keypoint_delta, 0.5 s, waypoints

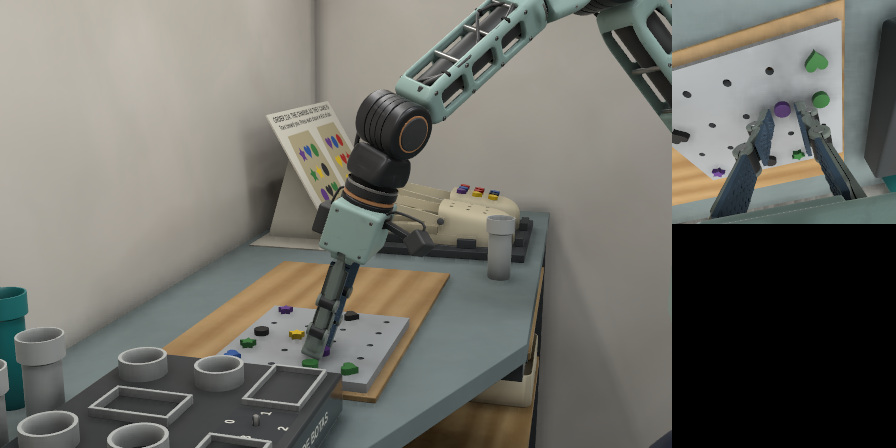R -19 357 976, -31 95 9, -29 0 -96, 30. Base. Camera 401, 0 21 98, 100 0 0

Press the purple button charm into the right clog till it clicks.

R500500500494500480506500520
